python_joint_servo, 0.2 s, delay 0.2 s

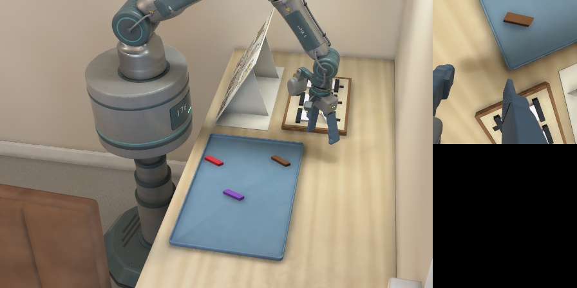R joints -9 55 92 0 39 -52, 590 89 851, -11 -1 -99, -87 48 9, 85. Torso joints 263. Base. Camera 958 -1368 1992, -35 70 -63, 91 41 -5
arm.servo_j([-0.157, 0.953, 1.611, 0.004, 0.687, -0.913])
arm.gripper.move(0.085)
torso.move(0.263)
base.move(0.000, 0.000, 0.000)

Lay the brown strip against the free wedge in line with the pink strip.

arm.servo_j([-0.115, 0.915, 1.705, -0.001, 0.578, -0.336])
